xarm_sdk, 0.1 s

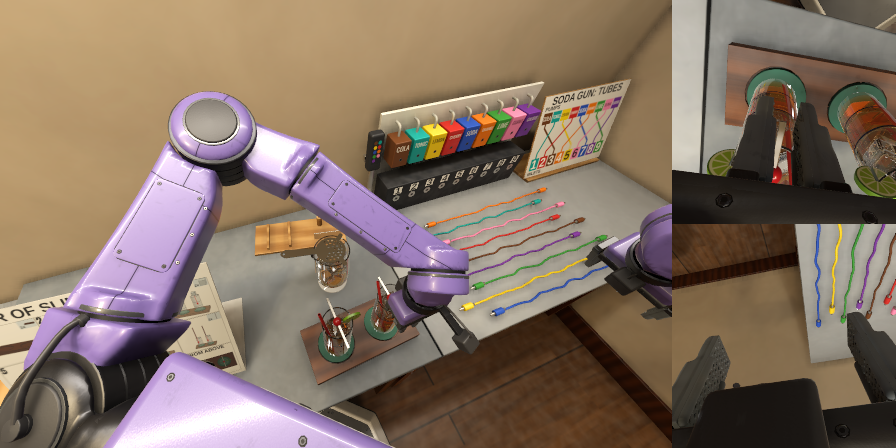R 488 -377 1115, 33 -38 -86, 76 65 0, 94. L 339 -45 1004, 0 0 -100, -68 73 0, 18. Base. Head 20 51. Camera 122 26 1537, 59 21 -78, 34 -94 0
right.set_servo_cartesian([487.6, -376.9, 1114.9, 179.9, 30.2, 130.1])
right.set_gripper_position(850)
left.set_servo_cartesian([338.8, -45.2, 1004.3, 179.8, 0.2, -137.2])
left.set_gripper_position(161)
base.move(0.0, 0.0, 0.0)
head.move(19.9, 50.9)

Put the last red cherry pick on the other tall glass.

right.set_servo_cartesian([487.7, -377.0, 1114.8, 179.9, 30.2, 130.1])
left.set_servo_cartesian([339.3, -45.1, 1004.2, 179.9, 0.1, -137.1])
base.move(0.3, 0.0, 0.0)
head.move(19.8, 50.9)
